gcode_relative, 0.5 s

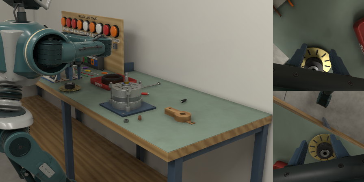R 281 169 936, 0 -1 -100, -66 75 -1, 56. L 380 271 904, 1 0 -100, 71 -71 1, 56. Base. Camera -467 -1500 1412, 56 77 -29, 81 -59 0

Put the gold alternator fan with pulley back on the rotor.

T1 G91 G1 X0.6 Y-0.2 Z-28.1 A0.0 B-0.1 C3.1 S55.9
